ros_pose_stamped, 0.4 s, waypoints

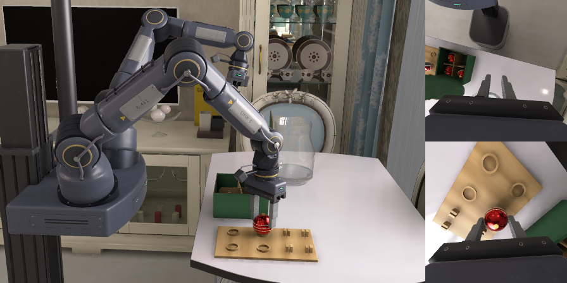R 529 -117 804, 0 0 -100, -70 72 0, 54. L 421 347 1012, -21 -22 -95, -17 97 -18, 24. Base. Camera 451 -1414 1413, -5 96 -29, 100 5 1
right_pose: {position: {x: 0.5293, y: -0.1170, z: 0.8040}, orientation: {x: 0.377, y: -0.926, z: 0.000, w: 0.000}}
right_gripper: {position: 0.0542}
left_pose: {position: {x: 0.4210, y: 0.3465, z: 1.0118}, orientation: {x: 0.074, y: -0.985, z: 0.102, w: 0.115}}
left_gripper: {position: 0.0237}
base: {forward: 0.0000, left: 0.0000, turn_left: 0.000}

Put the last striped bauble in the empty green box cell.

right_pose: {position: {x: 0.5039, y: -0.1082, z: 0.8941}, orientation: {x: 0.377, y: -0.926, z: 0.000, w: 0.001}}
right_gripper: {position: 0.0511}
left_pose: {position: {x: 0.4375, y: 0.3393, z: 1.0148}, orientation: {x: -0.090, y: -0.987, z: 0.093, w: 0.095}}
left_gripper: {position: 0.0277}
